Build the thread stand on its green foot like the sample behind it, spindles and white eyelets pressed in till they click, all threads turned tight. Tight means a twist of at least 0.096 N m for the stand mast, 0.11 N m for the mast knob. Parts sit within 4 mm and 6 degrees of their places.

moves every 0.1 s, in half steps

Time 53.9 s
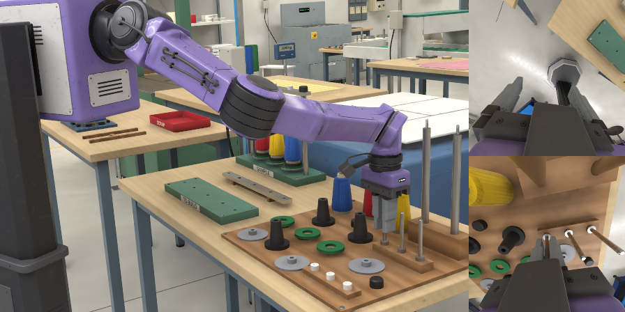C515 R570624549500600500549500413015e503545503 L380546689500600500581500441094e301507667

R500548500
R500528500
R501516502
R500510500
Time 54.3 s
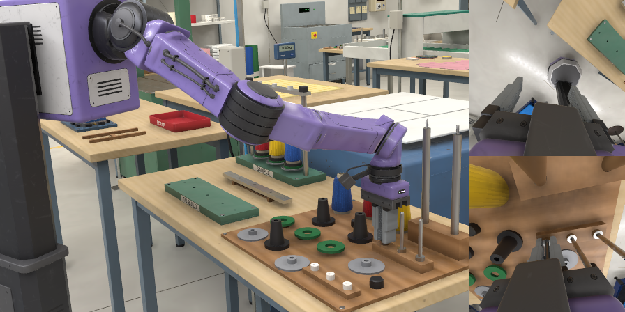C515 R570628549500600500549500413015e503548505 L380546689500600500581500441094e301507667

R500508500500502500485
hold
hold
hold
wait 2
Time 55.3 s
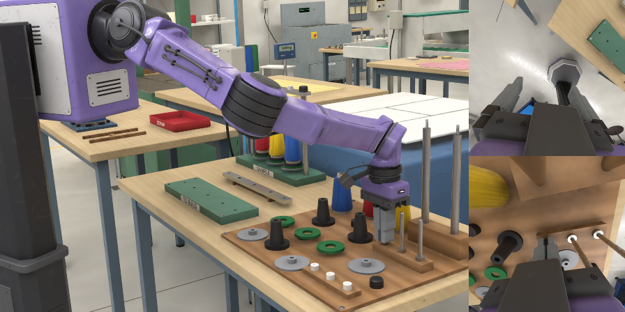C515 R570628550501600500548500412007e505544505 L380546689500600500581500441094e301507667

Re540424501
Re540424508
Re537432514
R499494498
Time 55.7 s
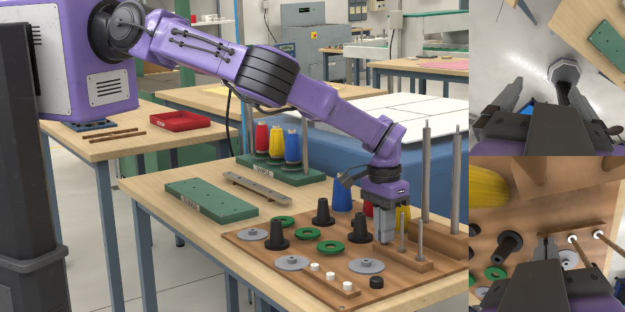C515 R570628550501600500548499412007e511533506 L380546689500600500581500441094e301507667

R499470498
R491448505501500502500
R478436518e550332562
R462438529e541342570
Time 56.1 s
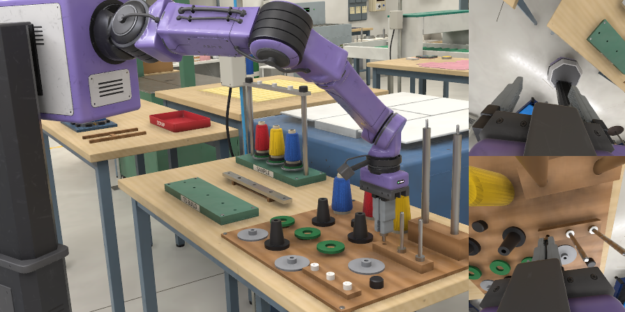C515 R569622550501600500548500412007e516516509 L380546689500600500581500441094e301507667

R443444544
R423448560
R404452575e504404556
R390460590e503418557
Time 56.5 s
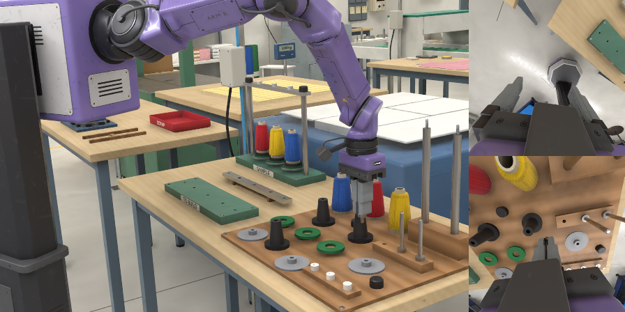C515 R558614559501600500548500412007e519497519 L380546689500600500581500441094e301507667

R383466600e502432563
R381472607e504446569
R383478613e506454580
R386482616e506462593
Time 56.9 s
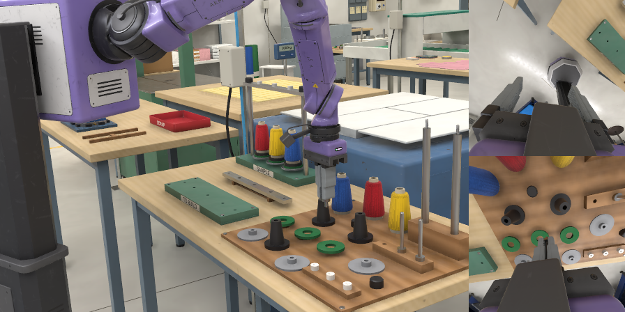C515 R541610575501600500548500412007e520487529 L380546689500600500581500441094e301507667

R388486619e505468604
R390488621e501474615
R391490622e496478622
R392492624e488484631
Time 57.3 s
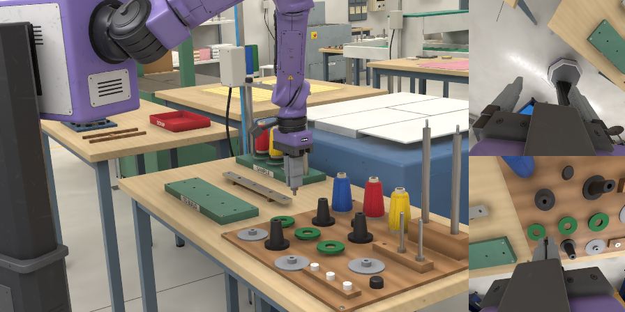C515 R525608592501600500548500412007e520483545 L380546689500600500581500441094e301507667

R393496626e482490630
R396498629e475498631
R397500627e468504629
R399500629e462510624
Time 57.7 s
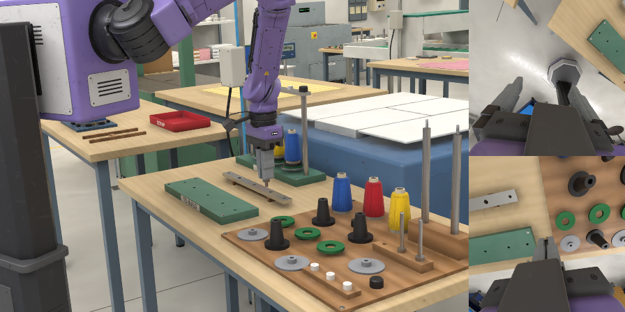C515 R510608611500600500548500412007e517481565 L380546689500600500581500441094e301507667

R400502630e456516621
R400502630e451522614
R401504632e448528610
R401506632e445534604
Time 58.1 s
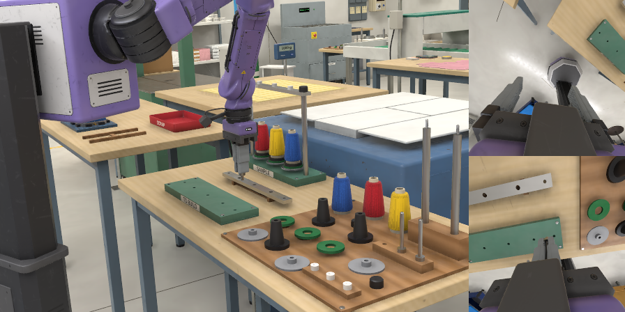C515 R496608630500600500548500412007e510483582 L380546689500600500581500441094e301507667

R401508632500500500500e441540599
R400512630e438546595
R401514629e434552590
R400518628e430560585
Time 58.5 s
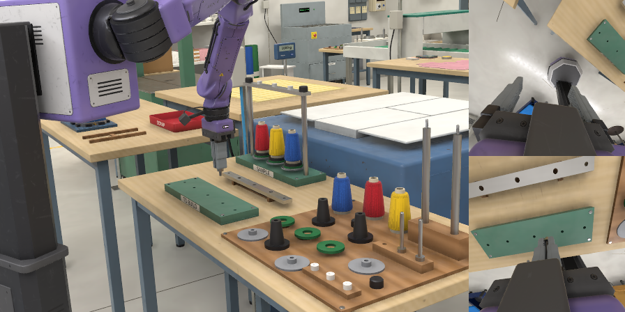C515 R481610649500600499548499412007e501490597 L380546689500600500581500441094e301507667

R400522628
R400530625
R408536611e425584563
R425542589e441588548
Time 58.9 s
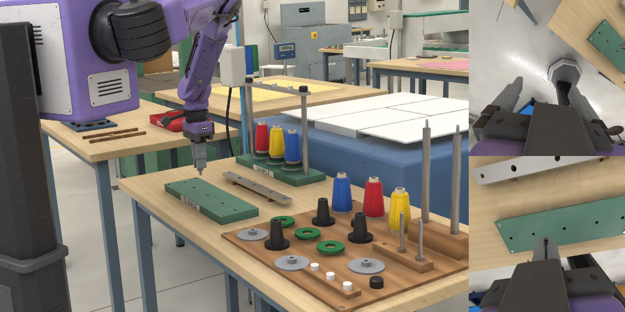C515 R466615666500600499548499412007e489501609 L380546690500600500581500441094e301507667

R448540563e459572528
R472528536e474544516
R490516516
hold
